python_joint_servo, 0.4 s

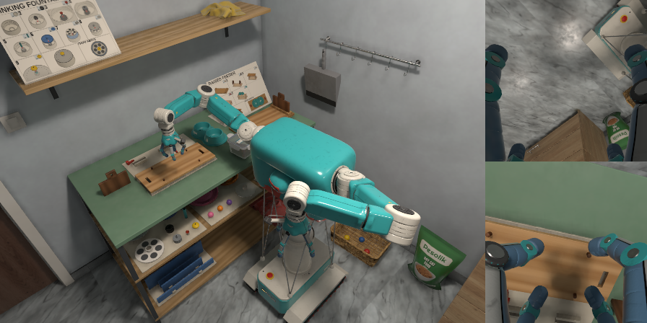R joints 56 109 -40 108 -68 97 -125, 353 -499 207, -1 0 -100, 83 -56 -1, 58, tips 0 -36 123, 36 0 123, 0 36 123, -35 0 123. L joints 108 81 -73 119 -61 97 -26, 365 269 251, 0 0 -100, 0 -100 0, 126, tips 0 73 123, 73 0 123, 0 -73 123, -73 0 123. Torso joints 350. Base. Camera 903 694 1167, -49 -60 -64, -73 67 -7
right.servo_j([0.982, 1.905, -0.691, 1.881, -1.192, 1.690, -2.185])
right.gripper.move(0.058)
right.move_thumb(0.000, -0.036, 0.123)
right.move_index(0.036, 0.000, 0.123)
right.move_middle(0.000, 0.036, 0.123)
right.move_ring(-0.035, 0.000, 0.123)
left.servo_j([1.881, 1.409, -1.266, 2.075, -1.057, 1.698, -0.455])
left.gripper.move(0.126)
left.move_thumb(0.000, 0.073, 0.123)
left.move_index(0.073, 0.000, 0.123)
left.move_middle(0.000, -0.073, 0.123)
left.move_ring(-0.073, 0.000, 0.123)
torso.move(0.350)
base.move(0.000, 0.000, 0.000)

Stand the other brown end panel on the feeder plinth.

right.servo_j([0.984, 1.899, -0.689, 1.880, -1.195, 1.694, -2.181])
right.move_index(0.035, 0.000, 0.123)
right.move_ring(-0.036, 0.000, 0.123)
left.servo_j([1.877, 1.407, -1.269, 2.067, -1.061, 1.698, -0.463])
base.move(0.003, 0.000, 0.024)
